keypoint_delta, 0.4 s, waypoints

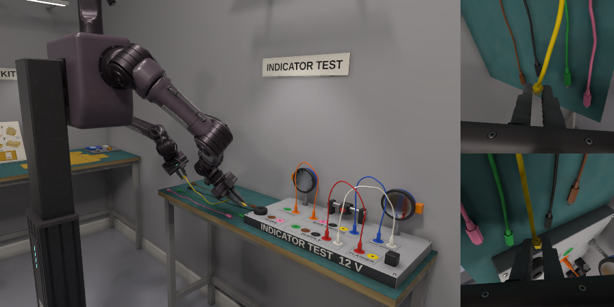R 49 461 1238, 70 71 -2, 51 -49 70, 12. L -223 423 1489, 26 76 59, -74 55 -38, 12. Base. Camera 1316, 0 21 98, 100 -1 0

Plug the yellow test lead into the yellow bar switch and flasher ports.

R509454450483505579476509550 L489449473578486469550493467 B500500500
